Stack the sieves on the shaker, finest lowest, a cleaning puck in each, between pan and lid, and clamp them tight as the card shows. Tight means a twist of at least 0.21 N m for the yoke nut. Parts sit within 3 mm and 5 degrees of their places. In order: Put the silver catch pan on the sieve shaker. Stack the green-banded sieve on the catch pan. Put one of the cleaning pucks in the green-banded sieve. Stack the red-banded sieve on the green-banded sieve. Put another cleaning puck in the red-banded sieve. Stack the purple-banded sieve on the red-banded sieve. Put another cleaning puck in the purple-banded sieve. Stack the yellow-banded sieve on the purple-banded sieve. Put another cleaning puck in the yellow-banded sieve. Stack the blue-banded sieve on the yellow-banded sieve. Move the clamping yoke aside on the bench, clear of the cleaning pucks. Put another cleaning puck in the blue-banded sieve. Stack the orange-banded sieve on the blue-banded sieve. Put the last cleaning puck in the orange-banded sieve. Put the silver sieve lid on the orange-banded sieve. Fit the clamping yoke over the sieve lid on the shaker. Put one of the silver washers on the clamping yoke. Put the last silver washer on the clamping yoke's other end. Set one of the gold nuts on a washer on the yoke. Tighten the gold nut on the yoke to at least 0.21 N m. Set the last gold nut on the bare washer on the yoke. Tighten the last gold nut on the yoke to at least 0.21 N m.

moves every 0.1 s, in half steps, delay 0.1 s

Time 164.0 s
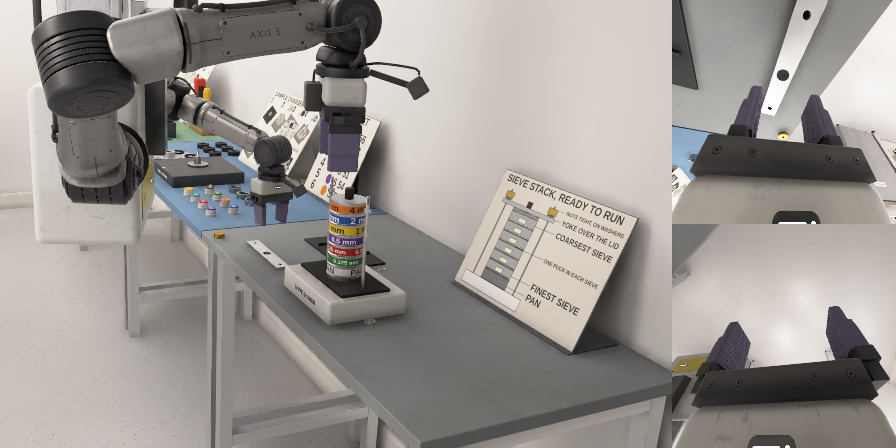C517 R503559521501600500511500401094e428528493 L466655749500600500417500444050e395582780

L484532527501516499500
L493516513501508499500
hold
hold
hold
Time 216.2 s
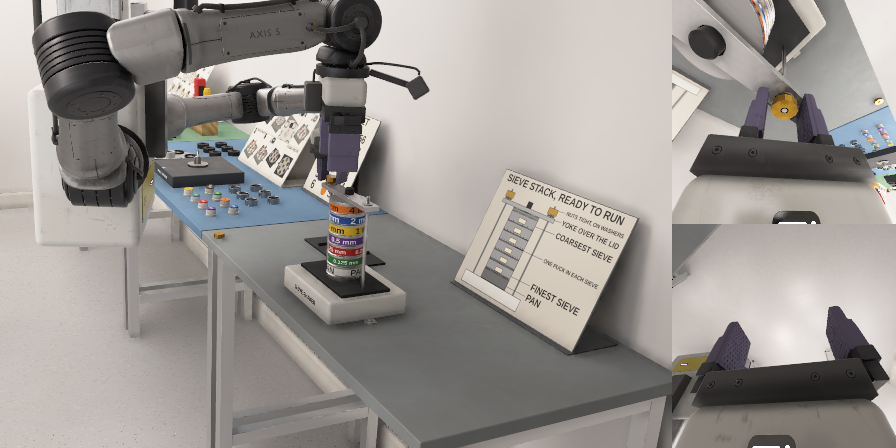C517 R503558521501600500511500401094e428528493 L504612703500600500408500539036e451580764

L500502500500390500500e500498503
L500500500500390500500
L500500500500392500500
Re500502500 L500500500500392500500e499494501
L500500500500390500500
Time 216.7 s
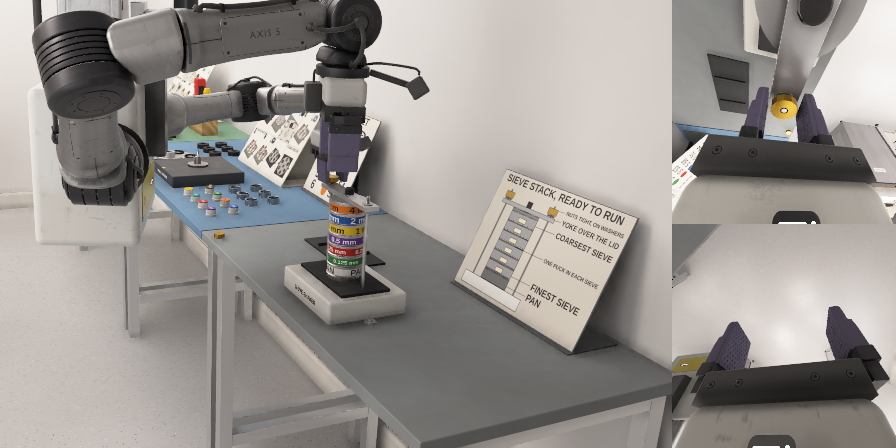C517 R503559521501600500511500401094e428528493 L504612703500600500418500443036e451580764

L500498500500390500500
L500500500500390500500
L500500500499390499500
L500500500499392499500e497490500
L500500500500392500500
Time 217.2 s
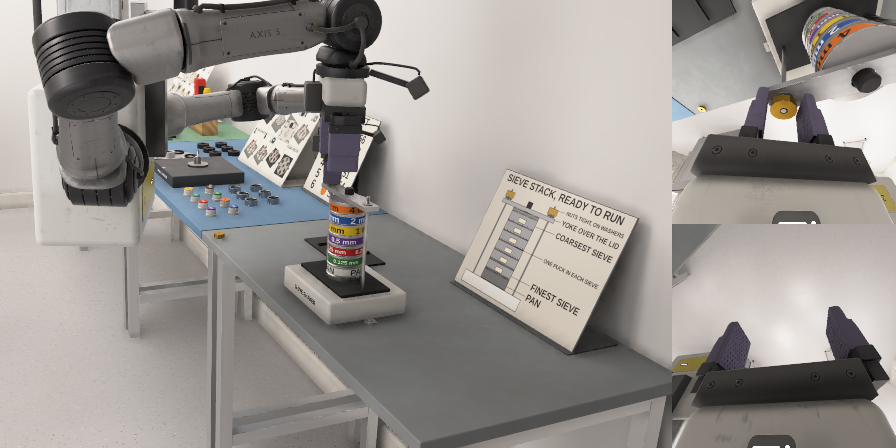C517 R503558521501600500511500401094e428528493 L504612703500600500503500400036e450579764

L500498500500390500500
L501498499500390500500
L500502500500396500479
L500502500500418500500
L499500501500444500500
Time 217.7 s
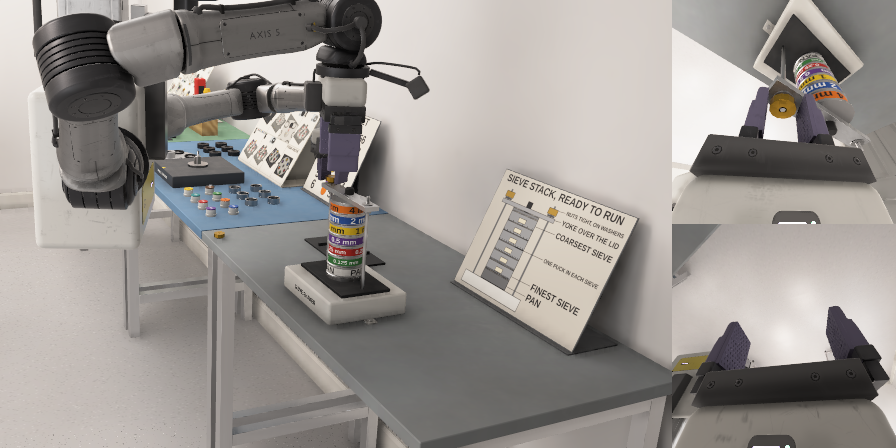C517 R503558521501600500511500401094e428529494 L504612703500600500585500447036e450578764

L500500500500470500500
hold
hold
hold
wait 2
L501500499500532500500
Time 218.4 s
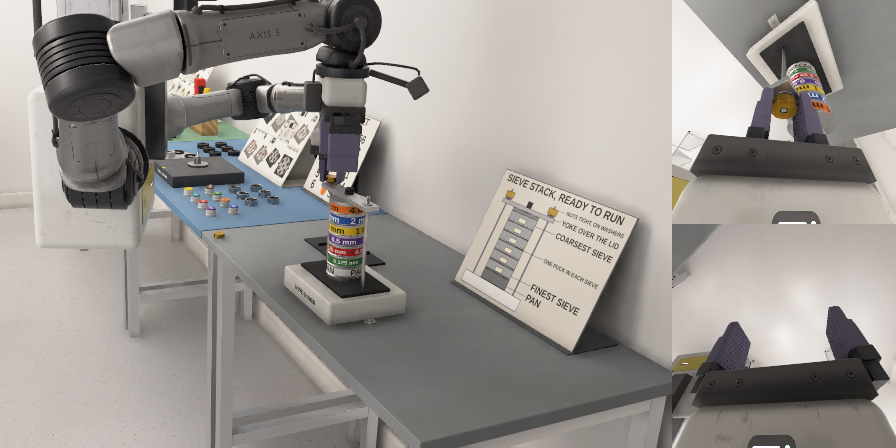C517 R503559521500600500511500401094e428529494 L504612703500600500596500471027e450578764

L501500499500566500500
L501500499500592500500
L501500499500606500500
L501500499500614500500e500500500
L501500499500616500500
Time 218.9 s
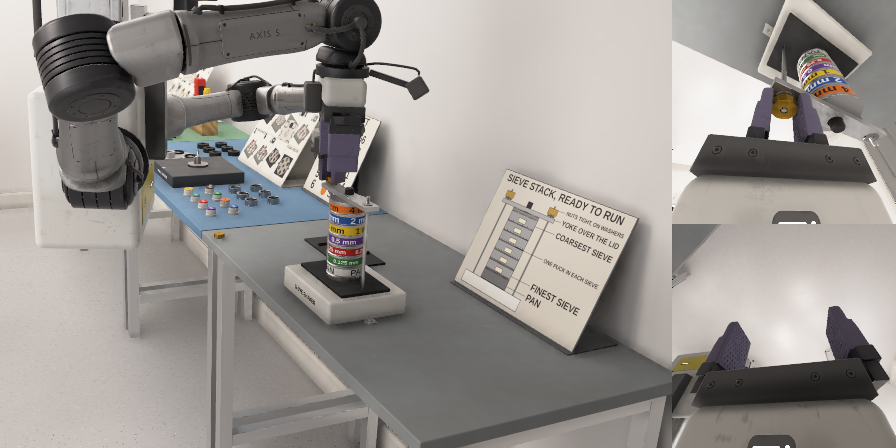C517 R503559521500600500511500401094e428529494 L504612703500600500563500422027e450579764

L501500499500616500500
L501500499500614500500
L501500499500614500500
L501498499500614500500e500500500
L501498499500614500500
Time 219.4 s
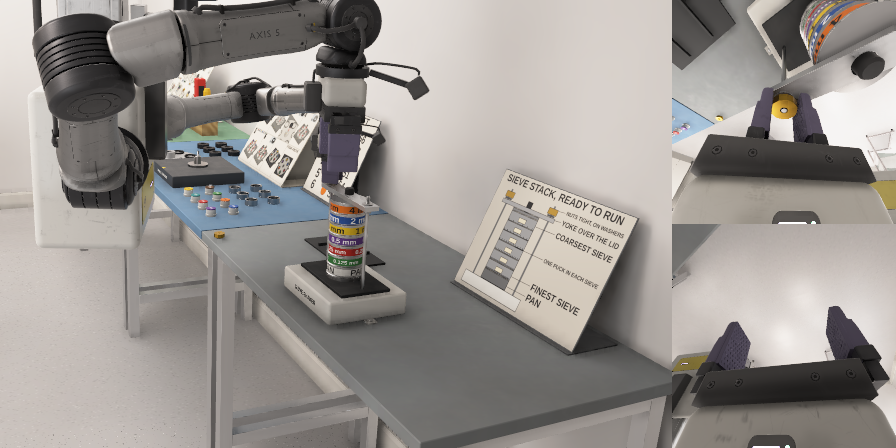C517 R503559521500600500511500401094e428529494 L504612704500600500466500406027e450580764

L501498499500614500500
L501498499500614500500e503500500
L501498499500614500500
L501498499500614500500
L501498499500612500500
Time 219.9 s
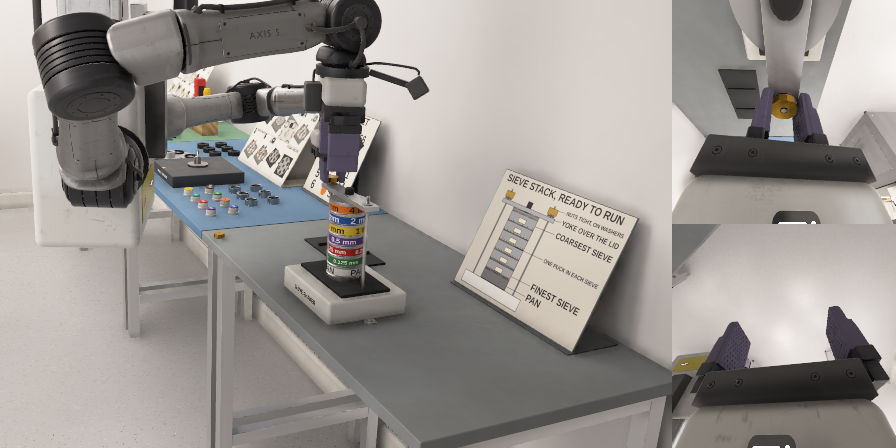C517 R503558521500600500511500401094e428528494 L504612704500600500402500481027e450580764

L501498499500612500500e503498500
L501498499500614500500
L501498499500614500500
L501498499501614499500
L501498499501612499500e501496501
